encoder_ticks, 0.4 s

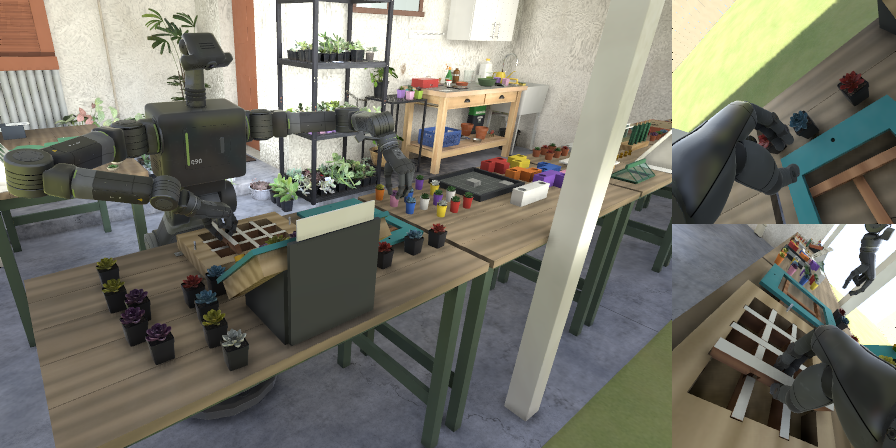R joints 94 58 -102 124 113 -33 -40, 352 -72 70, -1 26 -97, 4 97 26, 9, tips 15 34 125, 23 57 126, 6 58 125, -10 43 56, -22 42 51. L joints 100 72 -86 94 77 -64 25, 551 419 164, 0 0 -100, -100 0 0, 25, tips 15 -27 124, 24 -66 125, 7 -67 125, -10 -40 66, -22 -39 60. Torso joints 229. Base. Camera 1442 -512 627, -72 56 -41, 61 80 3
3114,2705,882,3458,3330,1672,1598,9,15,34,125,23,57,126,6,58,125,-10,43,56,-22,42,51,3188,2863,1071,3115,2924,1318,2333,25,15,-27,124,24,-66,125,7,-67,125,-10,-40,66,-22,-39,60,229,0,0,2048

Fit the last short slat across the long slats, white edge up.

3222,2600,812,3459,3188,1601,1824,0,19,53,118,21,45,122,6,50,122,-10,43,55,-21,41,52,3188,2862,1071,3115,2923,1319,2333,25,15,-27,124,24,-66,125,6,-66,125,-10,-40,66,-21,-39,60,230,0,0,2048
